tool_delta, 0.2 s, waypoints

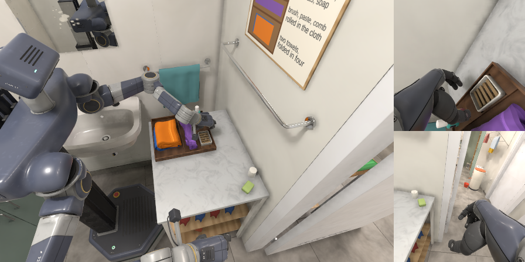R 52 658 146, 13 90 42, 99 -13 -2, 34, tips 15 13 125, 15 80 125, 6 43 74, -10 40 66, -21 39 60. L 36 751 706, -10 90 43, -97 0 -23, 56, tips 15 -11 125, 24 -82 125, 7 -82 125, -10 -41 66, -21 -39 59. Base. Camera 850, -1 74 67, 100 1 0

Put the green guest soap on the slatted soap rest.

R512510512498499505499t500500500i500500500m500500500r500500500l500500500 L492505493500502500500t500500500i500499500m500500500r500500500l500500500 B500500500
